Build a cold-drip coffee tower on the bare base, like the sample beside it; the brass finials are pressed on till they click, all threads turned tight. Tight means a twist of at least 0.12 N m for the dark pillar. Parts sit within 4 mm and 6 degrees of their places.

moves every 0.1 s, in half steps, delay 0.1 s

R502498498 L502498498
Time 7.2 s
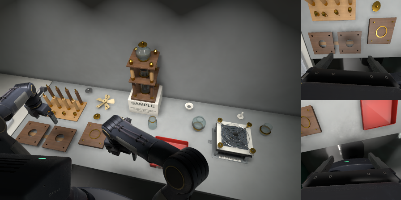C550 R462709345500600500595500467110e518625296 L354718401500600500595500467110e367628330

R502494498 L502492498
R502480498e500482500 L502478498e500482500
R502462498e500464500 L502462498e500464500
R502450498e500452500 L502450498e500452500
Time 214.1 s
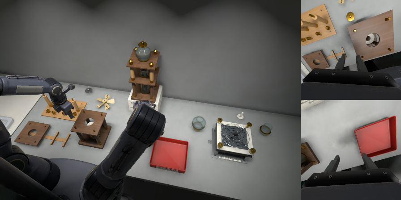C550 R488731383500600501590500456072e495618326 L384720408500600500581500441033e345611361

B506453500
B507449500
B508445500
B509441499
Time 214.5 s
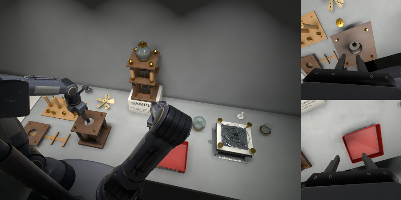C550 R508731381500600501590500456072e514618324 L403720406500600500581500441033e364611360

B509437499
B509433499
B510432500
B511428500
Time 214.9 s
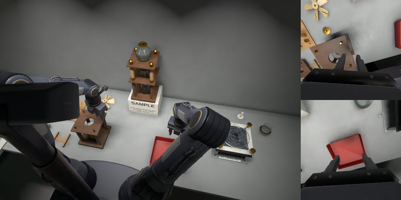C550 R534731379500600501590500456072e539618322 L430720404500600500581500441033e390611358

B511427499
B510425499
B510424499
B511424500
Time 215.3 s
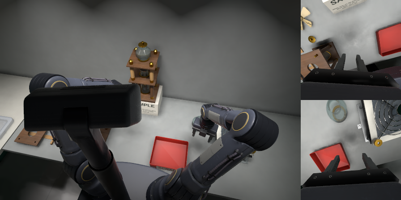C550 R564731376500600501590500455072e570618319 L460720402500600500581500441033e421611356

B512422499
B511423499
B511423499
B511424500
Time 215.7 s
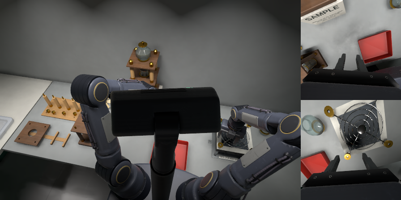C550 R597731373500600501589500455072e602618316 L493720399500600500580500440033e453611353

B511426500
B510429500
B509431499
B509432499
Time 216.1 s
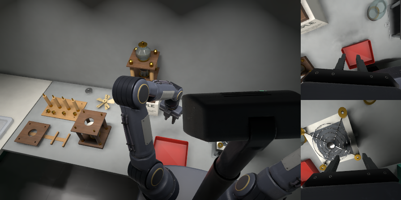C550 R628731370500600501589501455072e633618314 L524720397500600501580500440033e484611350

B509435499
B509440500
B508445500
B507449500
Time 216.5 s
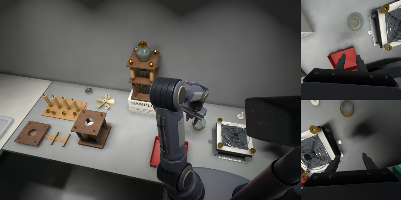C550 R655731368500600501589501455072e660618311 L551719394500600501580500440033e511611348

B507453499
B506459499
B505463500
B504468500
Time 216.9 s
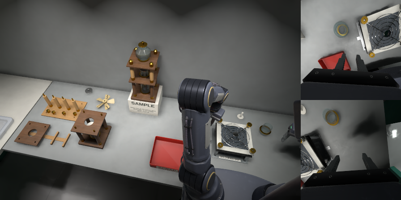C550 R675731366500600501589501455072e680618309 L571719392500600501580500440033e531611346

B504474500
B503480500
B502485500
B501491500
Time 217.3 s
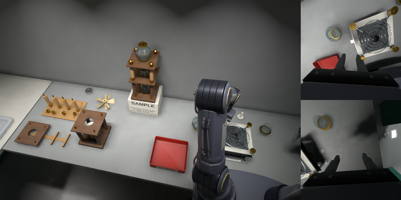C550 R686731365500600501589501455072e691618308 L582720391500600501580500440033e543611345

hold
hold
hold
hold
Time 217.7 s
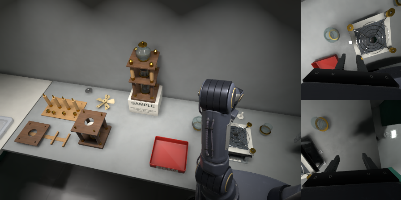C550 R688731365500600501589500455072e694618308 L584720391500600501580500440033e545611345

hold
R493506514500496500500
R485516534500492500500
R475528561500488500500
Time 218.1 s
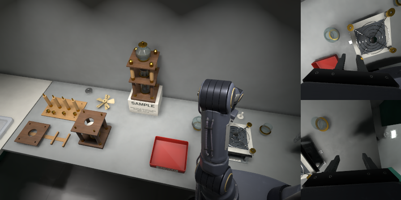C550 R688731365500600501590500456072e694618309 L584719391500600501580500440033e545611345

R467536581500484500503
R461542593500482500500
R462544595500480500500
R463544592500480500500
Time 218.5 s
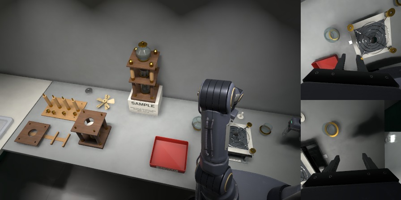C550 R682738381500600500594500465072e696626325 L584720391500600501580500440033e545611345

R463542590502480500500
R464538586502482500500
R469532574502484500500
R477524554502490500500
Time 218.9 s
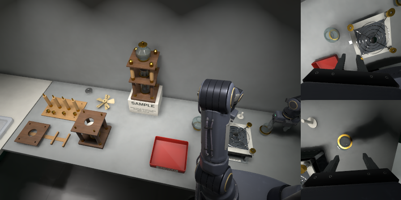C550 R674747400500600500598500479075e694638343 L584720391500600501580500440033e545611345

R487514532502494500500
R493506514
hold
R500498498500500500500
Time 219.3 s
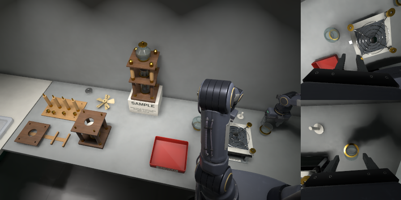C550 R671751408500600500599500484075e691644350 L584720391500600501580500440033e545611345

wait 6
R502498498
hold
hold
hold
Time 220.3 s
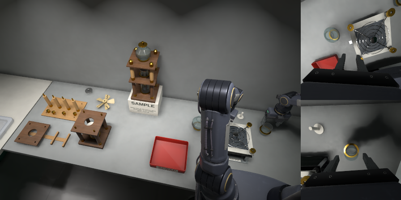C550 R671751408500600500599500484075e692644350 L584720391500600501580500440033e545611345

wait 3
R499512496e507512505
R501526494
R501542496
R502546498
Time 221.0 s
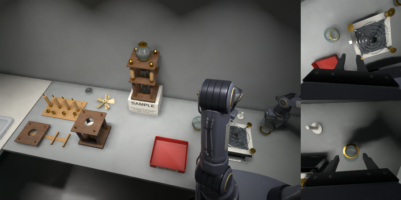C550 R671755408500600500599500484075e692646351 L584720391500600501580500440033e545611345

R500538498
R500524498
R500510498
hold
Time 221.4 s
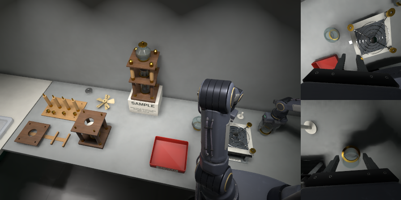C550 R671762408500600500599500484075e692650354 L584720391500600501580500440033e545611345

hold
R500498498500498500460
R500498498500498500460
R500498498500500500460
hold
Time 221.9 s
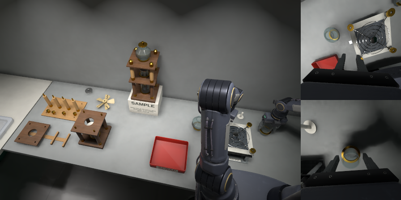C550 R671762408500600500599500485071e692650354 L584720391500600501580500440033e545611345

R500498498502500500460
R500498498502500500460
R500498498500500500490
R500498498500500500490
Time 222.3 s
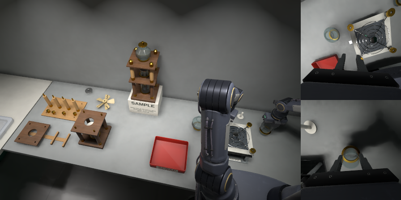C550 R671762408500600501599500485051e692650354 L584720391500600501580500440033e545611345

R498498498500500500490
hold
hold
hold
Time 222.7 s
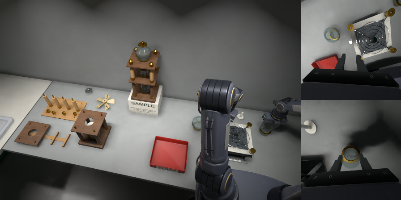C550 R671762408500600500599500485051e692650354 L584720391500600501580500440033e545611345

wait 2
R500478500 L512504510
R502454498 L530512522
R506424488500502500500 L554522539
R510410469500506500500 L571530552
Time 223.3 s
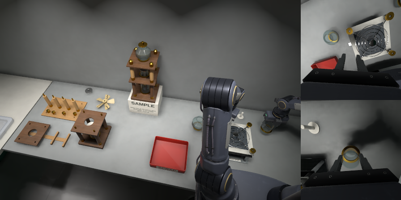C550 R671756407500600500599500484051e692648352 L588721394500600500580500440033e547612348

R521424438500514500500 L581534560
R533454411500522500500e520444424 L581532560
R542466394500526500500 L584534563
R543468390498526500500 L582534564
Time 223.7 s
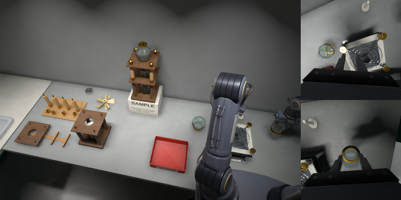C550 R677743394500600501596500473051e695635339 L605728407500600500580500440033e561619360

R540468393498524500500 L579536560500498500500
R538470393498524500500 L577540561
R538470393500524500500 L575548559
R538470395500524500500 L570554556
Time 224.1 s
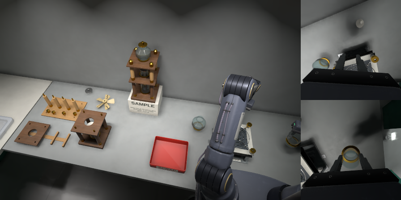C550 R686737372500600501590500457051e696623320 L621736420499600499581500441033e576632372

R537470400500524500500 L569560554
R533472411498522500500 L569560554
R524480435498516500500 L564558549
R514488460498508500500 L555550543
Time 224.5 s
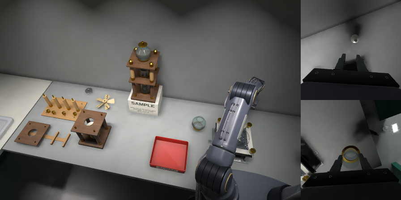C550 R693731353500600501582501443051e691615301 L636749432499600499581500441033e588650380

R506494480500504498500 L538536533
L523522521
R498496498500500500500
hold
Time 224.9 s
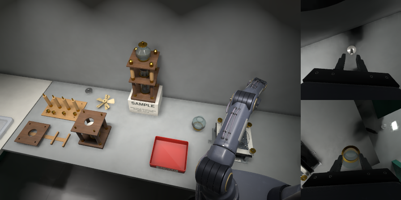C550 R695731349500600500580500440051e689614296 L644756438499600500581500441033e596667383

L498498498
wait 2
R498498498
hold
R496498499 L496498499
R496498499
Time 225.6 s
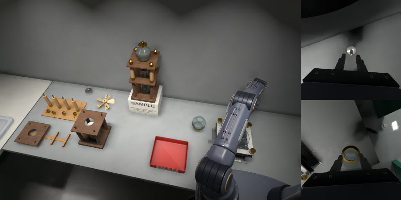C550 R695731349500600500580500441051e689614296 L644756438500600500581500441033e596667383

hold
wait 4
L499512494
L500528492
L500534492
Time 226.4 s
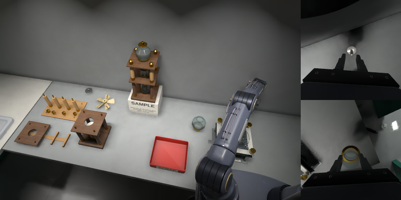C550 R695731349500600500580500441051e689614297 L644757438500600500581500441033e596667383

L499526496
L498512498
hold
hold
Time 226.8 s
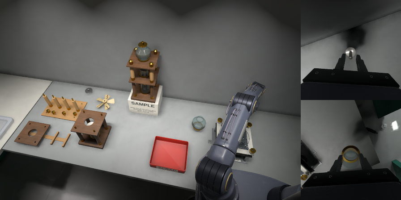C550 R695731349500600500580500441051e689614297 L644763437499600500581500441033e597671384

L498498498500500498467
hold
hold
hold
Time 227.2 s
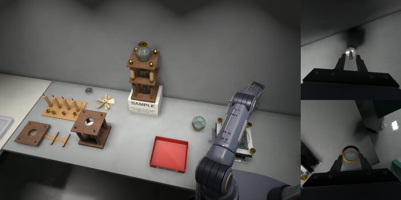C550 R695731349500600500580500441051e689614297 L644763437500600500581500441033e597670384

hold
hold
hold
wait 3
R485494507500490500500 L498478498
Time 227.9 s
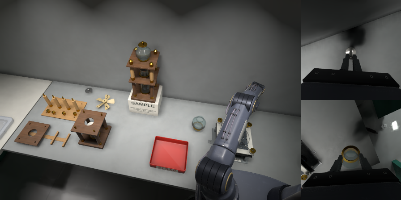C550 R695731349500600500580500441051e689614297 L644763437500600500581500441011e597670384

R469490517500478500500 L496454499
R444482533500462500500 L490422494
R428478543500448500500 L480408484
R415474552502440500500 L460404468
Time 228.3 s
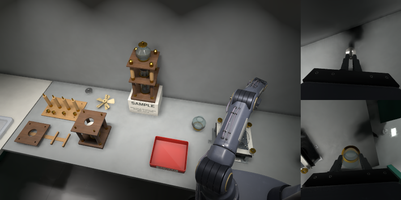C550 R687728354500600500591500457051e689614298 L643752437500600500581500441011e595664383

R413474552502438500500 L439416454
R412474555500438500500 L429422446
R416476554500440500500e511516557 L426426445
R425478548500444500500 L426430445
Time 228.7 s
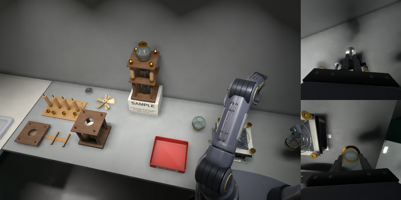C550 R669723365500600500600500501051e689615306 L631735427501600500581499441011e585643377

R437482539500452500500 L424434443
R453486527500466500500 L421442438
R471490517502480500500 L416450435
R485494507 L413460433
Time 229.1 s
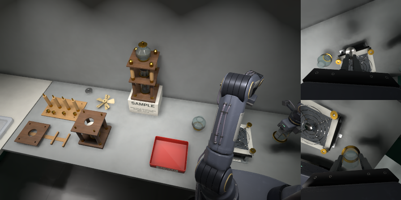C550 R658720373500600500595500531051e690618316 L616722415501600500581500441011e571625367

L411464432
R498498498500500500500 L411466434
L411466434
L416468437
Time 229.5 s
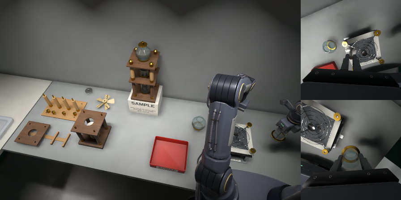C550 R657720374500600500594500533051e690618317 L598715401501600500581500441011e555614354

L428474444
L448480458
L465486473
L485494487
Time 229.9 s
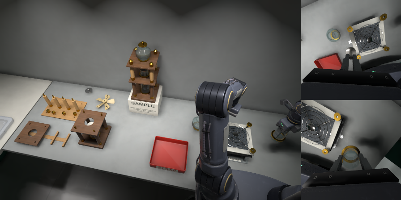C550 R657720374500600500595500533051e690618317 L585710391501600500581499441011e542610341

L495498495
hold
hold
R499498496
hold
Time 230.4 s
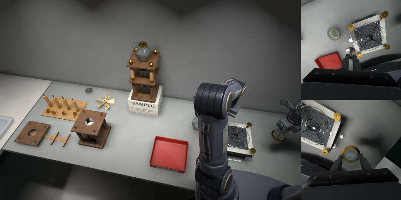C550 R657720374500600500595500533051e690618317 L584709390500600500581500441011e540609340

L502498498
hold
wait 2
L500500498 B500501500
B499505500
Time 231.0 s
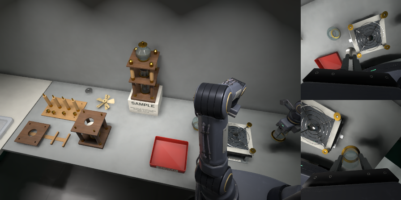C550 R657720373500600500595500533051e690618317 L584709390500600500581500441011e541609340

B498511500
B498517500
B497523500
B496528500
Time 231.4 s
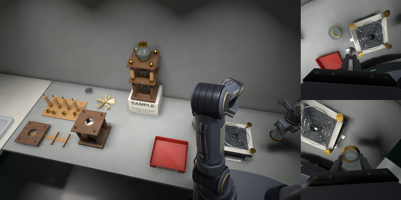C550 R653720374500600500595500533051e686618317 L580709391500600500581500441011e537609340

B495534500
B495539501
B494544501
B493550501
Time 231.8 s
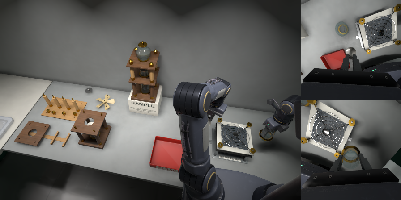C550 R640720375500600500595500533051e673618318 L567709392500600500581500441011e523609341

R496498499 B493553500
L500498498 B492558500
B491561500
B491566501
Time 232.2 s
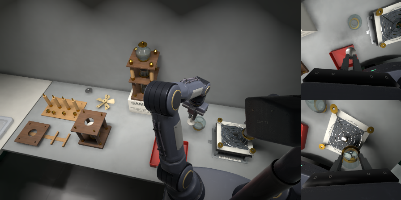C550 R618720377500600500594500533051e651618321 L545709394500600500581500441011e502609343

B491569501
B490570501
B489574500
B489575500
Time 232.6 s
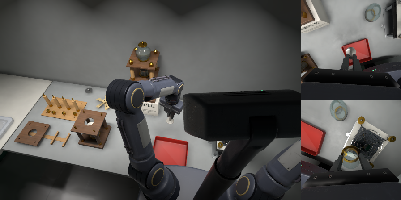C550 R590720380500600500594500533051e623618323 L517709397500600500581500441011e473609346

B490576501
B490577501
B490577501
B489577500
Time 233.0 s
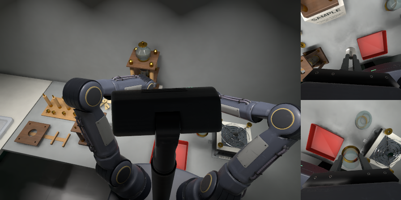C550 R557720383500600500594500533051e591618326 L484709399500600500581500441011e442609348

B489577500
B489576501
B490574501
B490573501
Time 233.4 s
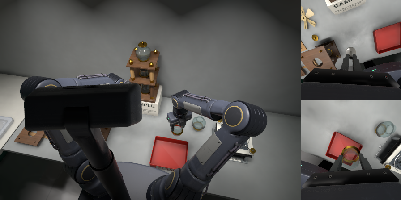C550 R525720386500600500594500533051e559618329 L452709402500600500581500441011e410609351

B490572500
B490568501
B491564501
B492560501
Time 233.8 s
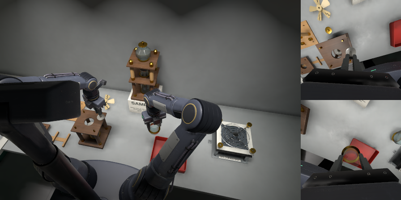C550 R495720388500600500594500533051e529618332 L422709405500600500581499442011e380609353

B492558500
B493553500
B493550500
B494543500
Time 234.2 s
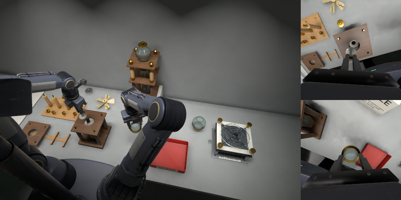C550 R471720391500600500594500534051e505618334 L398709407500600500581500442011e356609355

B494538500
B495533500
B496529500
B497522501
